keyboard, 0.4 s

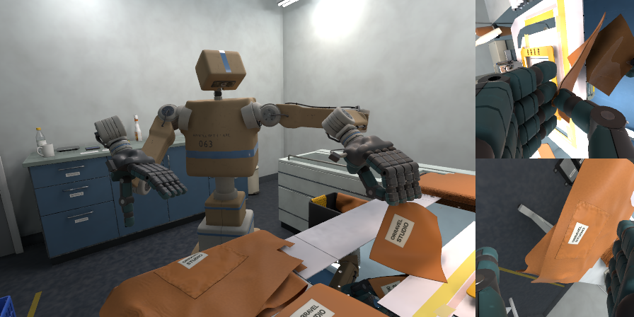R -272 280 707, 47 82 -32, 82 -54 -17, 156, tips 0 -96 181, 43 93 184, 14 93 184, -14 93 184, -43 93 184. L 390 243 604, 32 64 -70, -26 77 58, 0, tips 0 11 181, 43 -8 184, 14 -8 184, -14 -8 184, -43 -8 184. Camera 1202, -1 21 98, 100 5 0

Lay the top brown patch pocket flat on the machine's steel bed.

L> a26 f60 w56 i2 j1
